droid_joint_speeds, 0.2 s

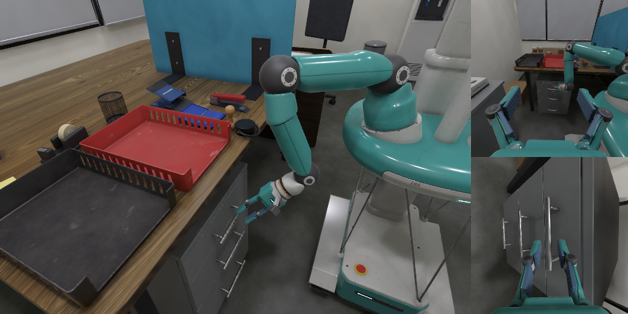R joints 41 62 125 23 -74 103, 386 -486 553, 39 -66 -65, 1 -70 72, 30. L joints 13 21 119 68 77 37, 428 77 979, 6 -100 -7, -100 -6 -3, 96. Torso joints 407. Camera 863 -265 1184, -71 -37 -61, -43 90 -4

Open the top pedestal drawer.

[0.02, 0.01, -0.02, -0.01, 0.01, -0.01, 0.69, 0.00, 0.00, 0.00, 0.00, 0.00, 0.00, 0.00, 0.000]
